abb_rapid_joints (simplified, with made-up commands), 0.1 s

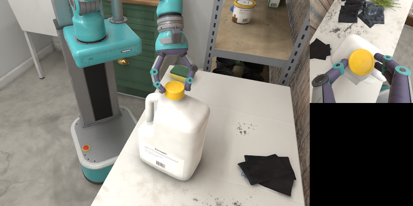R joints -11 53 40 -38 66 108, 696 55 268, 55 -19 -82, -32 -95 0, 46, tips 0 -31 122, 10 29 123, -10 30 123. Torso joints 575. Camera 1078 -180 606, -68 33 -66, 43 90 0
MoveAbsJ [-10.7,53.4,40.1,-38.0,66.2,108.1], v10, fine, tool0;
g_MoveTo 45.6;
Set_thumb [0.0,-30.6,122.2];
Set_index [9.7,29.3,123.0];
Set_middle [-9.7,29.6,123.0];
Set_torso [574.5];

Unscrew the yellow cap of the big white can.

g_MoveTo 28.2;
Set_thumb [0.0,-27.0,122.2];
Set_index [9.7,25.7,123.0];
Set_middle [-9.7,24.6,123.0];
